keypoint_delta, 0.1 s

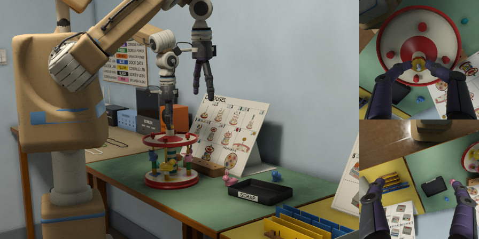R 60 196 1440, 0 100 0, -25 0 97, 126, tips 0 -74 146, 0 74 147. L -49 362 1818, 0 100 0, 9 0 100, 21, tips 0 18 145, 0 -19 145. Base. Camera 1356, -1 18 98, 100 3 0

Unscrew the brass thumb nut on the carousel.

R500500499500500501500500501 L500499499487501484514501517t500467481i500546469 B500500500
